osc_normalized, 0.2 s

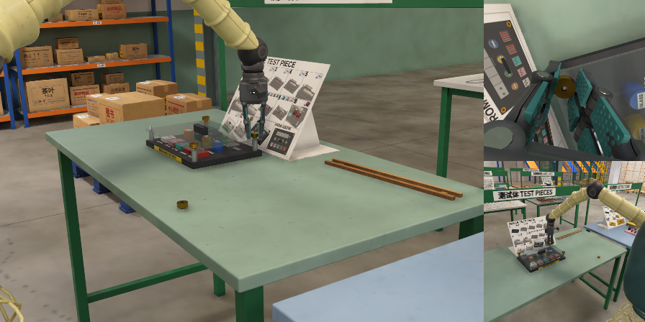R 913 -122 79, 0 0 -100, -68 73 0, 21. Base. Camera -302 -1289 466, 68 68 -27, 70 -71 -3

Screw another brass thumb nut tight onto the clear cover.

[0.002, 0.001, 0.000, -0.001, -0.003, -0.005, 0.41, 0.000, 0.000, 0.000]
